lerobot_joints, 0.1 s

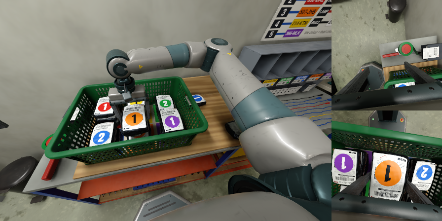R joints 98 17 -88 111 -82 91 -79, 500 7 189, 1 0 -100, 12 99 0, 116. L joints 129 75 -106 119 -71 103 -52, 443 437 295, 0 0 -100, 99 -12 0, 128. Torso joints 628. Base. Head -18 46. Camera 132 -23 594, 66 -22 -72, -31 -95 0
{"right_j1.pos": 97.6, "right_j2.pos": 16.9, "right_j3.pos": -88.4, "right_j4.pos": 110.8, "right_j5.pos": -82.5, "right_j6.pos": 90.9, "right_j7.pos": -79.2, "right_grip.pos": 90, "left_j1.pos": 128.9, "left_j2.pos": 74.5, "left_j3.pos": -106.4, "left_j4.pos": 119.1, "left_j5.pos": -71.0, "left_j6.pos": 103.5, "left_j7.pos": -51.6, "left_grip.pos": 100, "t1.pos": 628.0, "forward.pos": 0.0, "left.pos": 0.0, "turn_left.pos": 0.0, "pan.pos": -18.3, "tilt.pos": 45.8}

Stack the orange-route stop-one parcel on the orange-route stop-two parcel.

{"right_j1.pos": 95.0, "right_j2.pos": 17.0, "right_j3.pos": -90.1, "right_j4.pos": 111.3, "right_j5.pos": -85.3, "right_j6.pos": 89.4, "right_j7.pos": -79.0, "right_grip.pos": 82, "left_j1.pos": 128.8, "left_j2.pos": 74.5, "left_j3.pos": -106.4, "left_j4.pos": 119.1, "left_j5.pos": -71.0, "left_j6.pos": 103.5, "left_j7.pos": -51.6, "left_grip.pos": 100, "t1.pos": 628.1, "forward.pos": 0.0, "left.pos": -0.1, "turn_left.pos": 0.0, "pan.pos": -18.1, "tilt.pos": 45.8}
